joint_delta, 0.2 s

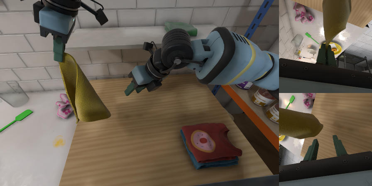R joints 106 34 -79 113 -96 68 51, 471 -18 1090, 24 50 -83, 52 -79 -32, 40. L joints 150 18 -116 85 115 -107 -31, 484 180 1229, 1 44 -90, -99 -8 -6, 3. Torso joints 470. Base. Head -6 45. Camera 153 -8 1392, 71 -7 -70, -10 -99 0

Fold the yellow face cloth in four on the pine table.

R491504499508486484487500 L493511504483536496564497 B500500500
